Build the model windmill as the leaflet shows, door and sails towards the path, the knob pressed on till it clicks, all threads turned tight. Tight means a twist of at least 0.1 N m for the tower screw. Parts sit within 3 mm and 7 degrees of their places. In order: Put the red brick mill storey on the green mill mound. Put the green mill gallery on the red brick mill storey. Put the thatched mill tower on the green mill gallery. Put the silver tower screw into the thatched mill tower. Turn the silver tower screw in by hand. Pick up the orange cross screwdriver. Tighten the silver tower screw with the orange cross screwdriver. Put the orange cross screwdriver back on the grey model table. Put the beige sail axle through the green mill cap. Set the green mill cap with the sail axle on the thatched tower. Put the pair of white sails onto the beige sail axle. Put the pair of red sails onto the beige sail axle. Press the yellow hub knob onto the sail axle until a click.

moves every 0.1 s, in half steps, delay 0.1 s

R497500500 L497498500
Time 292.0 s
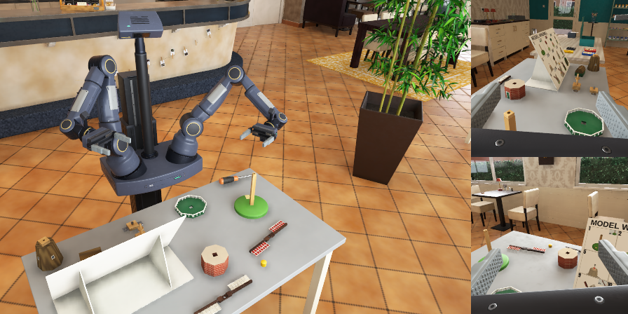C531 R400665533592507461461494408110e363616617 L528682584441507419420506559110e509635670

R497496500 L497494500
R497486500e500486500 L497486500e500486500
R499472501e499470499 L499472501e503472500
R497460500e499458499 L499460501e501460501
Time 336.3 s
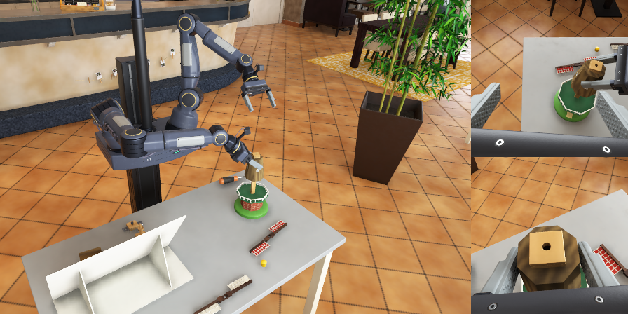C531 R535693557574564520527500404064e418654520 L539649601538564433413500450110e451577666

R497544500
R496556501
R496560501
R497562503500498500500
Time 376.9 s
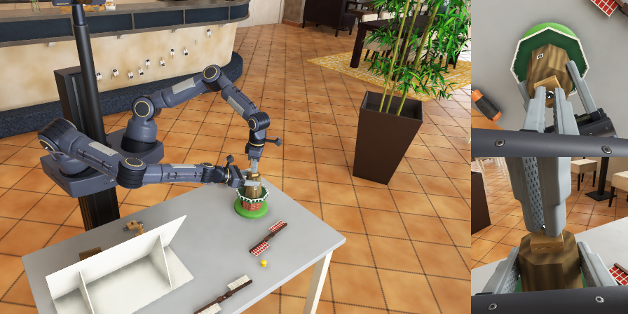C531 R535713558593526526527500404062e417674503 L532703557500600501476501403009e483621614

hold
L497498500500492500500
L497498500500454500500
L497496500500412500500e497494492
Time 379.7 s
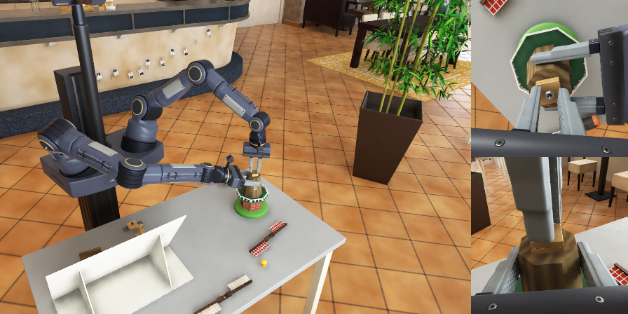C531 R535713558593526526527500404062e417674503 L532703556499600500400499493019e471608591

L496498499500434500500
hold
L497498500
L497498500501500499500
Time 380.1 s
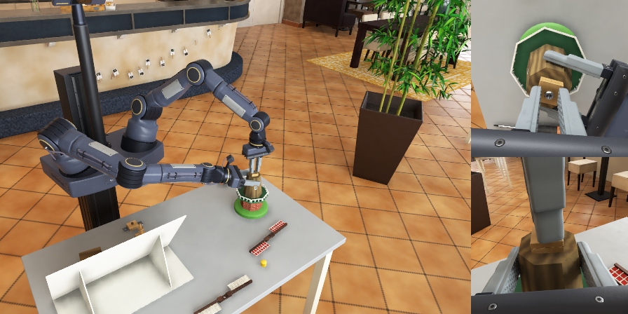C531 R535713558593526526527500404062e417674503 L531703556499600500410500455019e469607588

hold
hold
L496498501500500500481
hold
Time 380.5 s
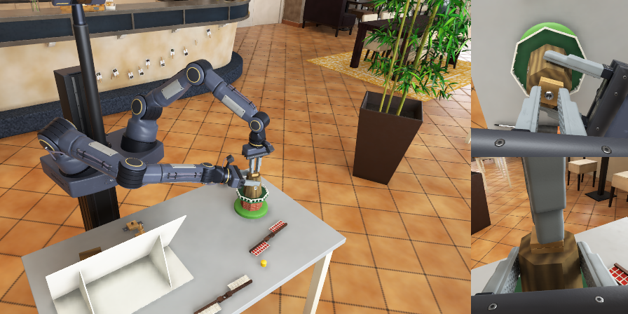C531 R535713558593526526527500404062e417674503 L531703556500600501411500455019e469607588

hold
hold
hold
hold
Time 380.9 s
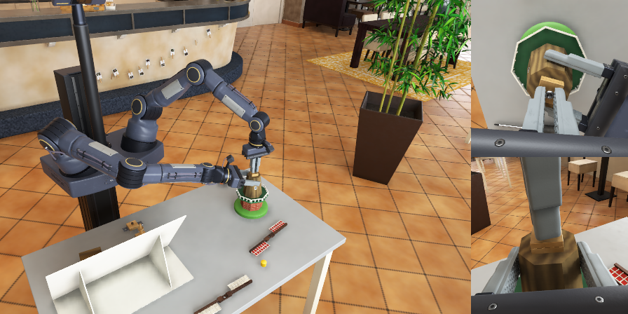C531 R535713558593526526527500404062e417674503 L531703557500600501411500455009e469607588

L496498499500508500500
L497498500500548500500
L499498499500588500500
L499498499500608500500
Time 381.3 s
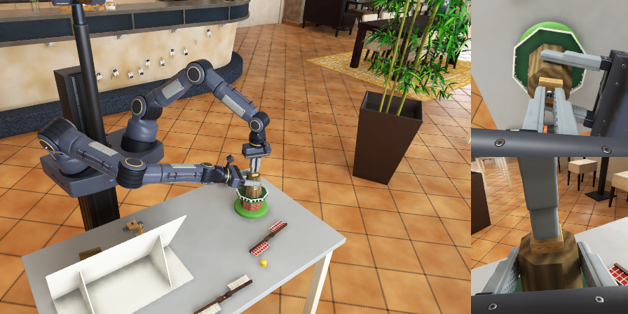C531 R535713558593526526527500404062e417674503 L531703557500600501403500477009e470607589

L499498499499612501500
L499498499499612501500e516510530
L497498497499612499500
L497498497499612499500
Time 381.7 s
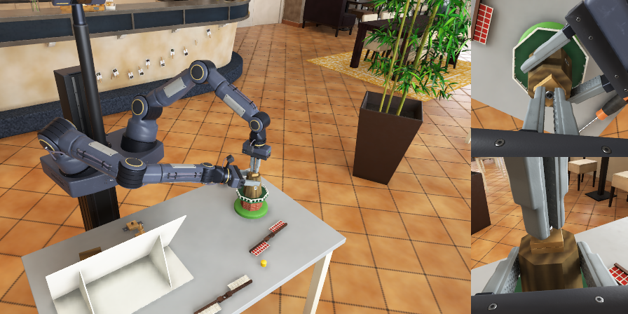C531 R535713558593526526527500404062e417674503 L532703557500600501418499557009e472608594

L497498497500612500500
L497498497500612500500
L497498497499612501500
L496498499499610501500
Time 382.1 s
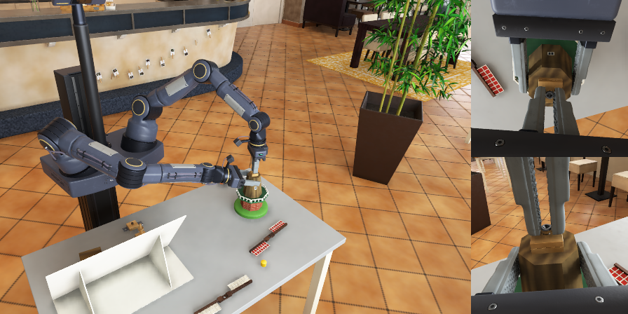C531 R535713558593526526527500404062e417674503 L532703557500600501486499599009e475610599

L496498499500614500500
L496498499500614500500e513516521
L496498499500612500500
L496498499500610500500
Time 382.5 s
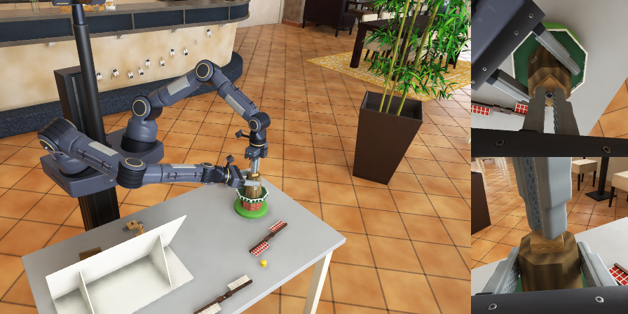C531 R535713558593526526527500404062e417674503 L532703556500600501565500576009e477612603

L496498499500610500500
L496498499500612500500
L496498499500612500500
L496496499500610500500e513520518
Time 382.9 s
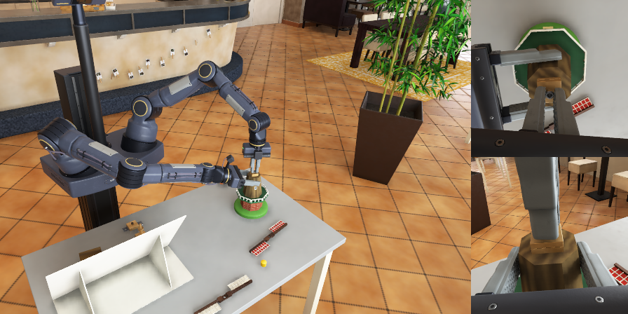C531 R535713558593526526527500404062e417674503 L532703556500600501600500504009e479614607

L496496499500612500500
L496496499499612501500
L496496499500612500500
L497496500499614499500
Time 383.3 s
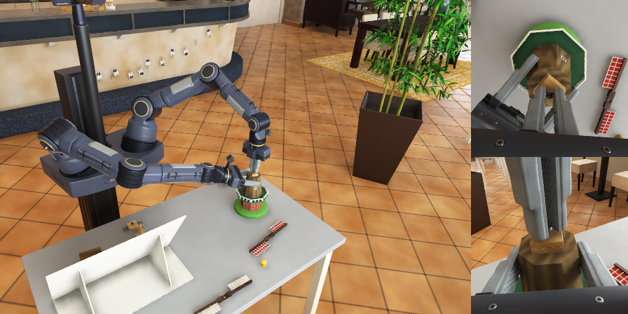C531 R535713558593526526527500404062e417674503 L531703556500600501570501429009e481618611

L497496500499614499500
L497496500500614500500
L497496500500606500500
L497496500500564500500e509516508
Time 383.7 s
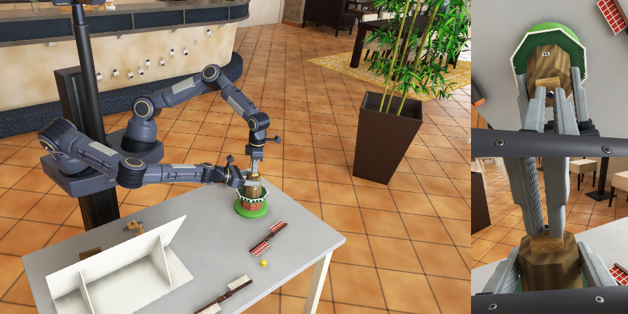C531 R535713558593526526527500404062e417674503 L531703556500600501494501400009e483620613

hold
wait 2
L496496499500500500510
hold
hold
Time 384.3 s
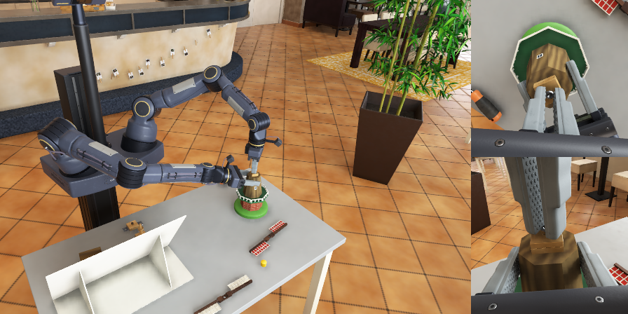C531 R535713558593526526527500404062e417674503 L531703556500600501475501403009e483622615

hold
hold
L499500501
L499500501500474500500
L497498500500430500500
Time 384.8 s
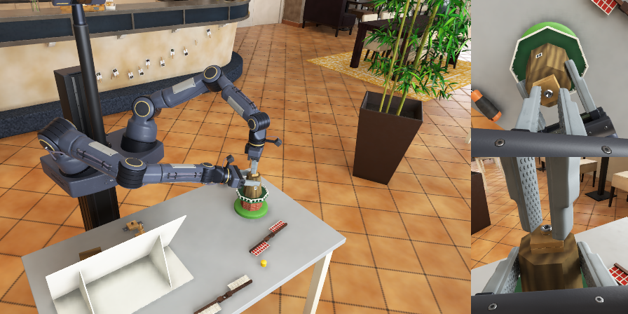C531 R535713558593526526527500404062e417674503 L531703556500600501475501403019e483622615

L496496499500400500500
L497496500500390500500
L499498499499388499500
L499498499500390500500
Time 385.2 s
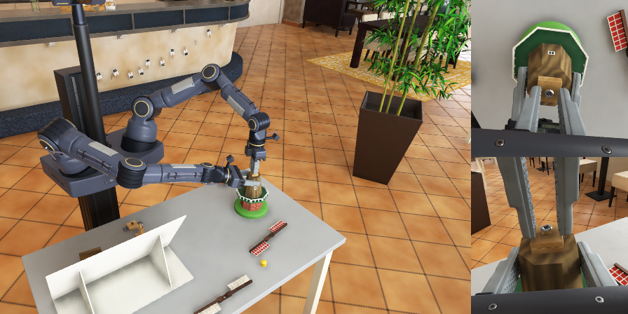C531 R535713558593526526527500404062e417674503 L531703556500600501539501408019e482619612

L496498499500388500500e496494484
L497496500500390500500
L497498500500390500500
L499498499500386500500
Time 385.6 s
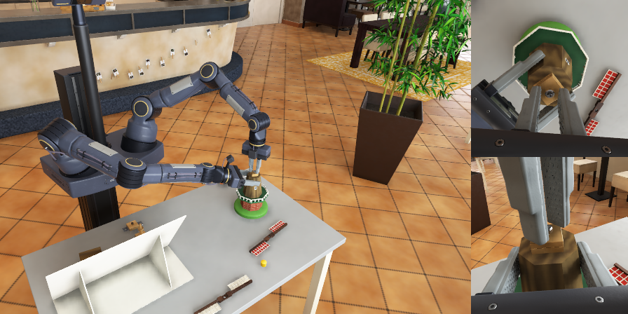C531 R535713558593526526527500404062e417674503 L531703556500600500594500465019e480616609

L497498500500390500500
L497496500500386500500
L497498500500388500500
L499498501500388500500e496496484
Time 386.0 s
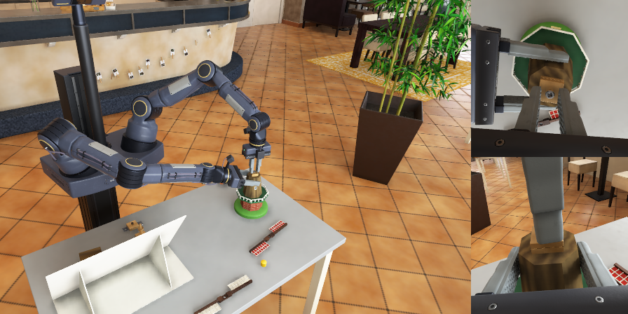C531 R535713558593526526527500404062e417674503 L531703556500600500588500547019e478613605

L499498501500388500500
L499498501500390500500
L496496499500390500500
L496498501500390500500
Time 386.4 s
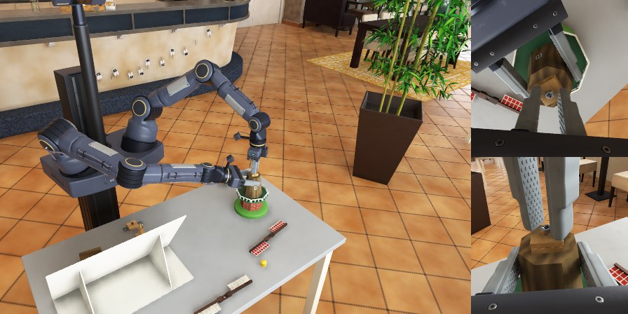C531 R535713558593526526527500404062e417674503 L532703556500600501525500597019e476611602

L496498501500388500500
L497498500500386500500
L497498500500388500500
L497498500500388500500e494498480
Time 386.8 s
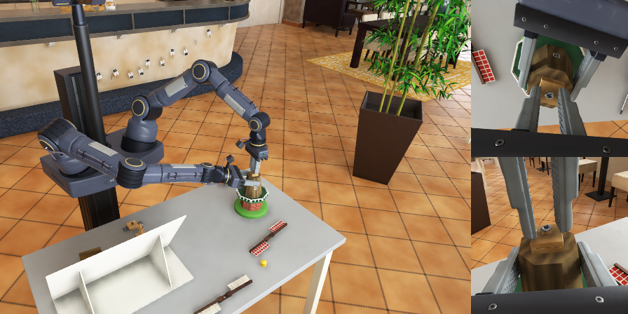C531 R535713558593526526527500404062e417674503 L532703556500600501445499584019e474609597

L496498501500388500500
L497498500500390500500
L497498500500388500500
L496498499501390499500
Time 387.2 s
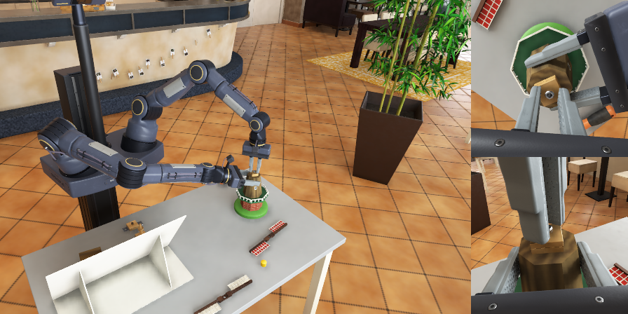C531 R535713558593526526527500404062e417674503 L532703557499600500401499515019e471608592

L494498500501412499500
L497498500500456500500
L499498501
hold
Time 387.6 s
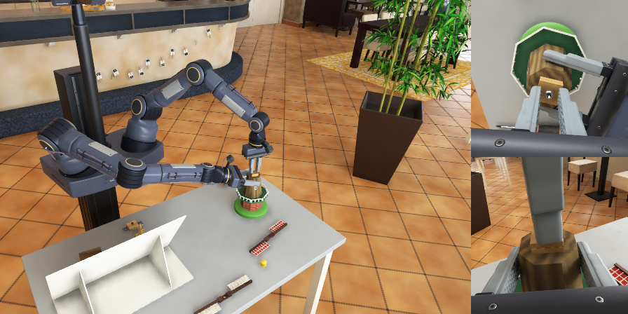C531 R535713558593526526527500404062e417674503 L531703556500600501410500457019e469607588

hold
L497498500500500500481
hold
hold
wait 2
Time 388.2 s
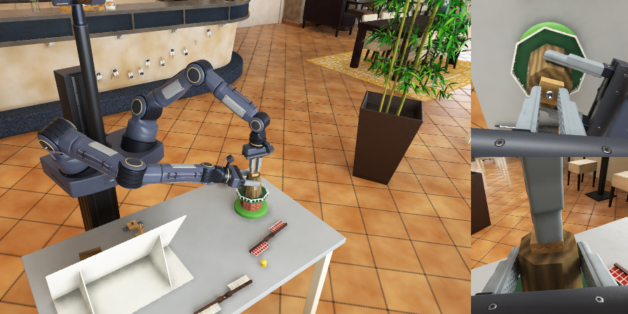C531 R535713558593526526527500404062e417674503 L532703557499600500410499457011e469607588

hold
L497498500500524497500
L497498500500570497500
L497498500500600500500
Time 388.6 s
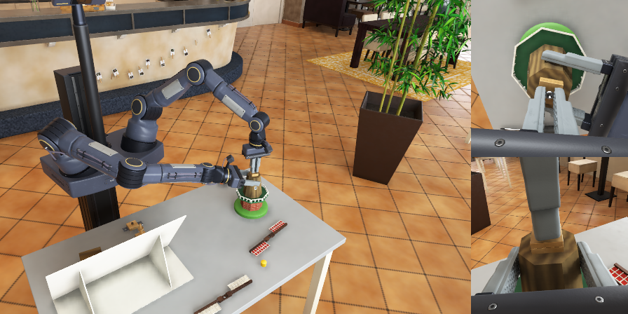C531 R535713558593526526527500404062e417674503 L531703557500600500405500469009e469607589

L497498500500610500500e517510528
L497498500500610500500
L497498500500614500500
L497498500500612500500
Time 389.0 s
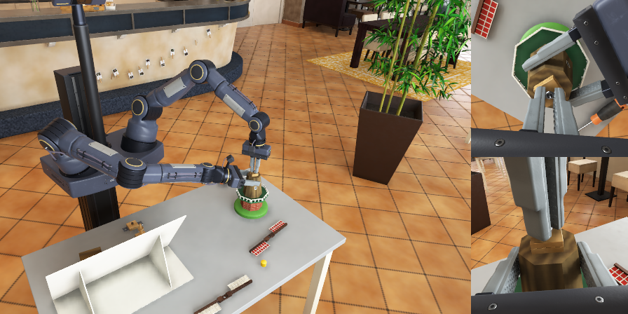C531 R535713558593526526527500404062e417674503 L532703557500600501413500549009e472608594

L497498500500610500500
L499498499500612500500
L499498499500612500500
L497498497500612500500
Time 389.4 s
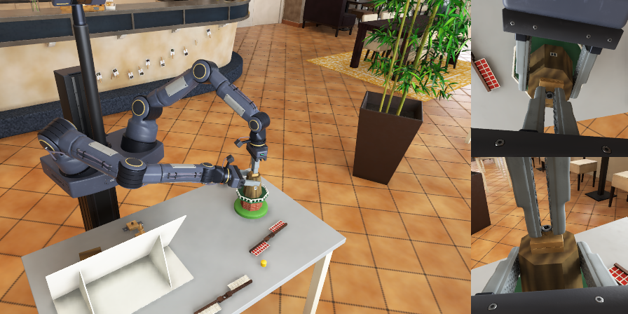C531 R535713558593526526527500404062e417674503 L532703556500600500476500597009e474610598

L497498497500614500500e516516521
L497498497500612500500
L497498497500612500500
L497498497499612499500
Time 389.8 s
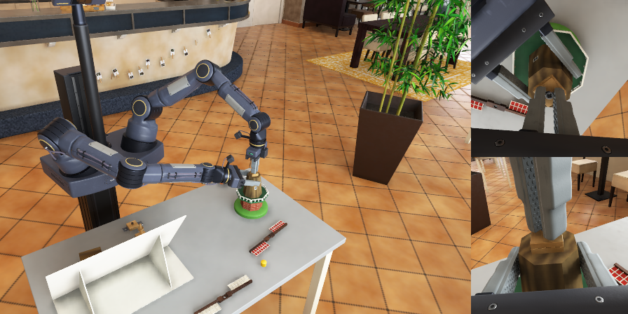C531 R535713558593526526527500404062e417674503 L532703556499600501557500582009e477612603

L496498499499610499500
L496498499500610500500
L496498499500612500500
L496496499500612500500e513520518
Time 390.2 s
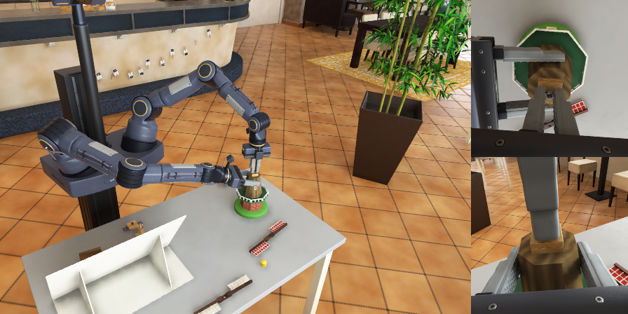C531 R535713558593526526527500404062e417674503 L532703556500600501599500514009e479614607

L496496499500610500500
L496496499500610500500
L496496499500612500500
L496496499499612501500
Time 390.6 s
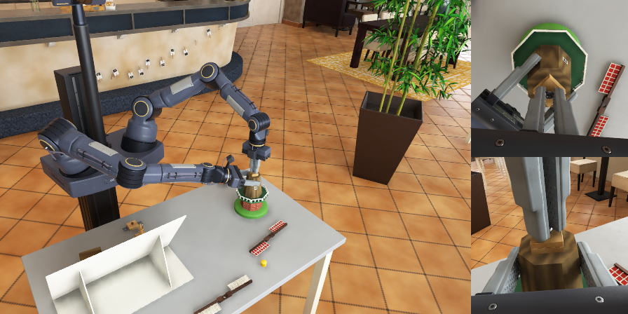C531 R535713558593526526527500404062e417674503 L531703556500600501577501437009e481617610

L496496499499612501500
L496496499500610500500
L496496499500610500500e511522514
L496496499500586500500
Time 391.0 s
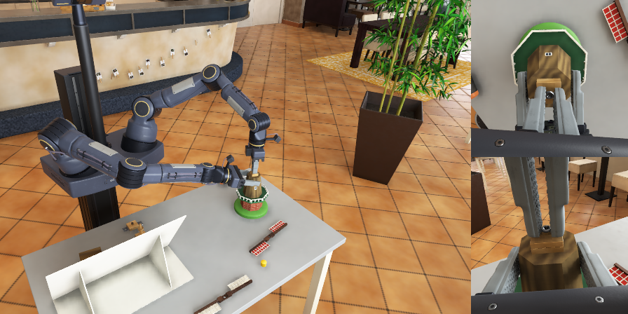C531 R535713558593526526527500404062e417674503 L531703556500600501505501400009e482620613

L497496500497544500500
L496496499497512500500
L496496499500502500500
hold
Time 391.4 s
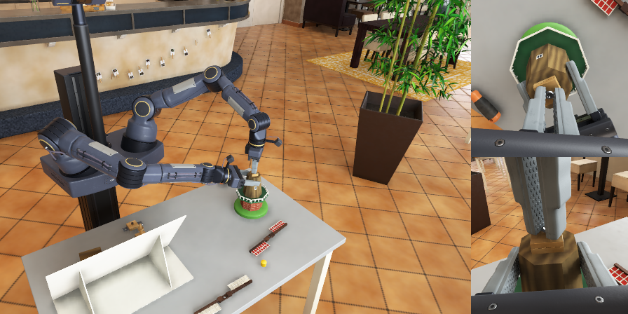C531 R535713558593526526527500404062e417674503 L531703556500600500475500403009e484622615

hold
L496496499500498500510
hold
hold
hold
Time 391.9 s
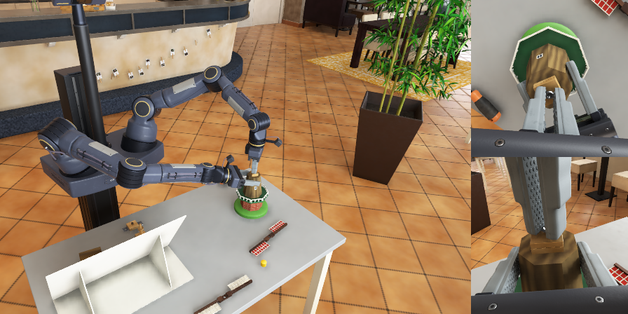C531 R535713558593526526527500404062e417674503 L531703556500600501476500403009e484622615

hold
hold
L499500501500476500500
L499500501500432500500
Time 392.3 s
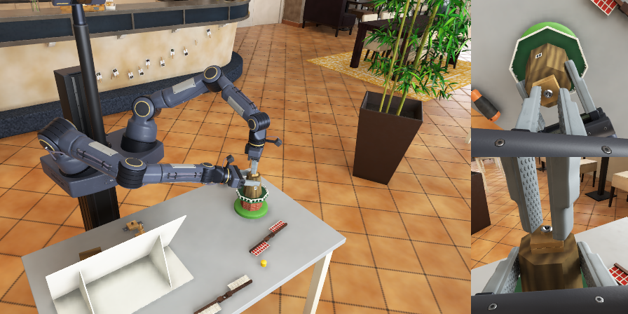C531 R535713558593526526527500404062e417674503 L531703556500600500478500403019e484622615

L497498500500400500500
L496496499500390500500
L496496499500388500500
L497498500500388500500
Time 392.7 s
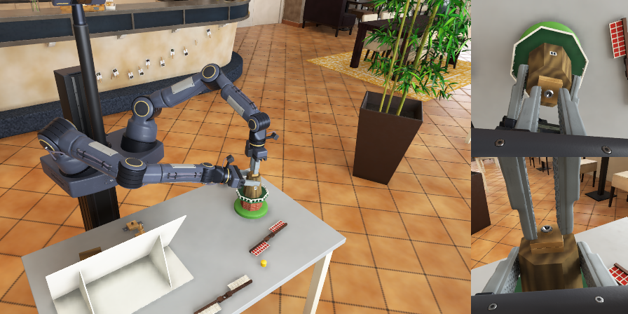C531 R535713558593526526527500404062e417674503 L531703556500600500548500413019e482619612

L497498500500390500500e497494486
L497498500500388500500
L500498500500388500500
L499498499500390500500
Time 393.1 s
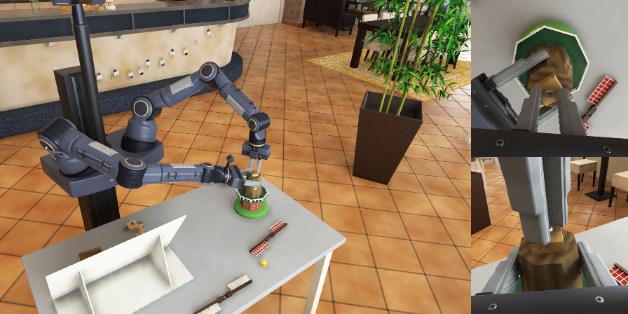C531 R535713558593526526527500404062e417674503 L531703556500600500597500477019e480616610

L497496500500390500500
L496498501500388500500
L497498500500388500500
L499498499500386500500e496496482
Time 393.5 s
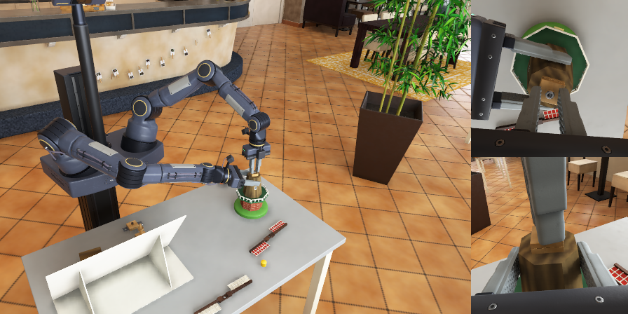C531 R535713558593526526527500404062e417674503 L531703556500600500583500556019e478613606

L499496501500388500500
L497498503500390500500
L497498500500388500500
L497498500500390500500
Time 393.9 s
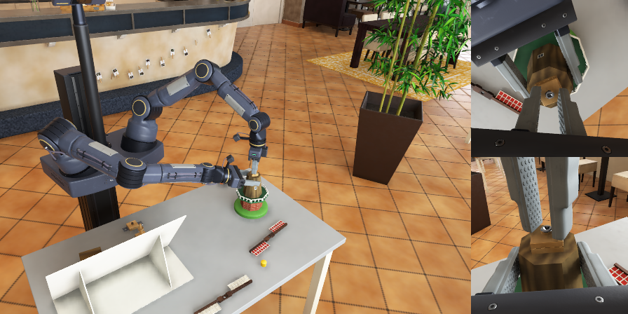C531 R535713558593526526527500404062e417674503 L532703556500600501514499599019e476611602

L497498500500390500500
L496498501500386500500
L497498500500386500500
L497498500500388500500e493498482
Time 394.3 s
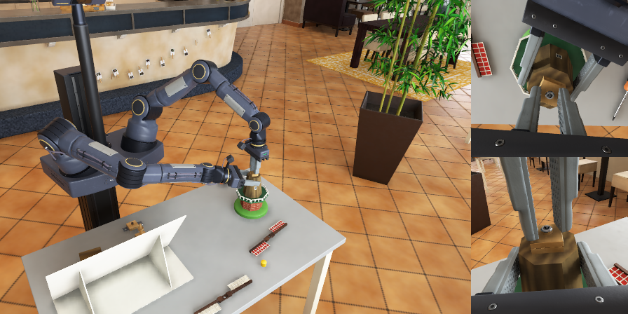C531 R535713558593526526527500404062e417674503 L532703557500600501436499577019e474609597

L497498500500390500500
L496498501500388500500
L494498500500388500500
L494498500500386500500
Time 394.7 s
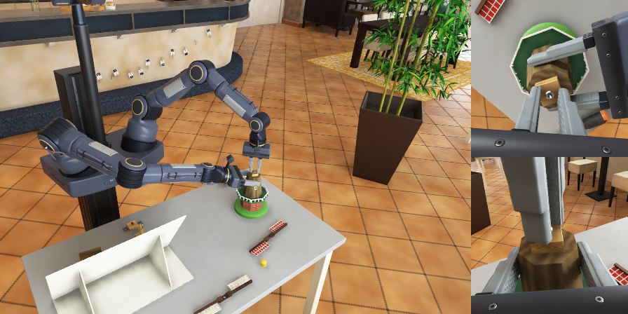C531 R535713558593526526527500404062e417674503 L532703557499600500400499505019e472608593

L497498500501412499500
L497498500501458499500
hold
hold
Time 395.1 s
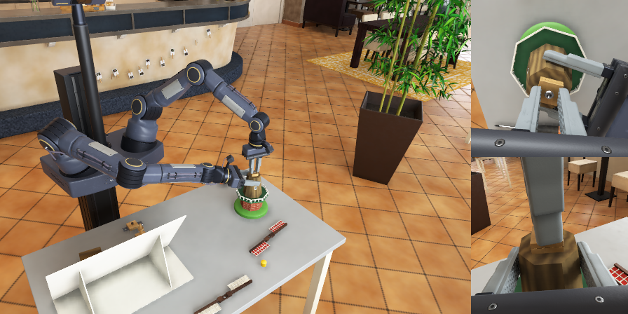C531 R535713558593526526527500404062e417674503 L531703557500600501410500456019e469607588

hold
L499498499500500500481
hold
L497498500
hold
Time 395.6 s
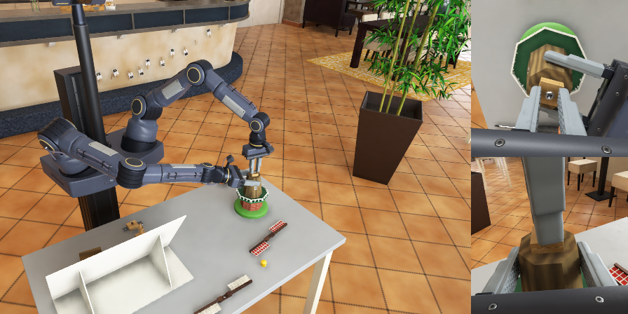C531 R535713558593526526527500404062e417674503 L532703556500600501410500456018e470607588

hold
hold
L497498500500526500500
L497498500500570500500
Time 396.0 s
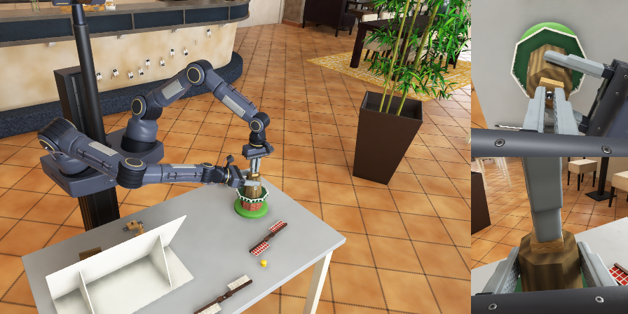C531 R535713558593526526527500404062e417674503 L531703556500600501409500458009e470607588

L497498500499600499500
L497498500499608499500
L497498500500612500500e517510528
L497498500500612500500
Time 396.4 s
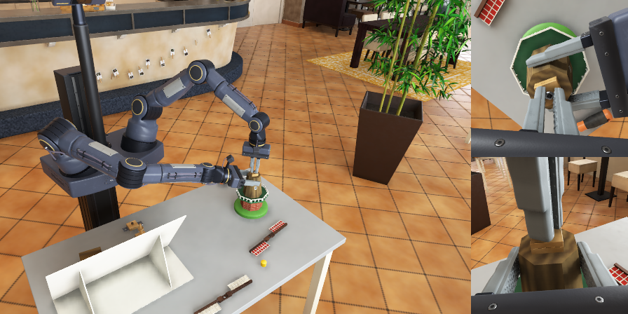C531 R535713558593526526527500404062e417674503 L531703556500600500405500530009e471608592

L497498500500610500500
L497498500500610500500
L499498499500610500500
L499498499500612500500
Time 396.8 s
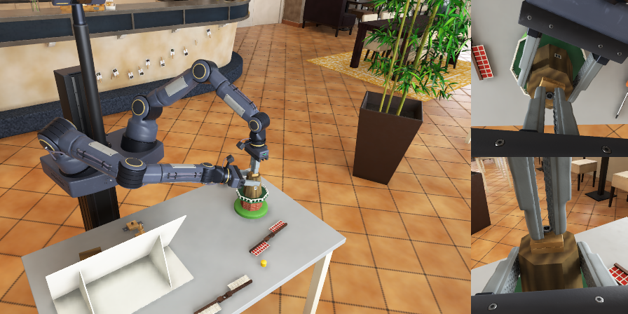C531 R535713558593526526527500404062e417674503 L532703556500600500458500591009e474609598

L499498499500610500500
L499498499500612500500
L499498499500614500500
L497498497499612499500e514518522
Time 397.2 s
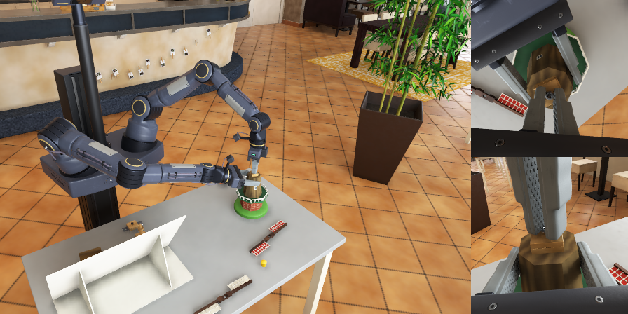C531 R535713558593526526527500404062e417674503 L532703556499600501538500592009e476611602

L497496497499612499500
L497496497499614499500
L497496497500614500500
L497496497500612500500
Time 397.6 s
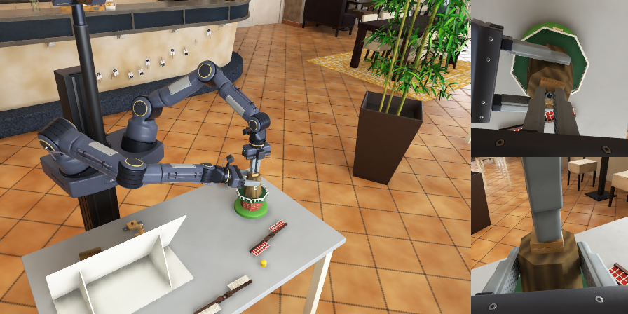C531 R535713558593526526527500404062e417674503 L532703556500600501594500534009e479614606

L496496499500612500500
L496496499499610499500
L496496499499612499500
L496496499500612500500e512520517
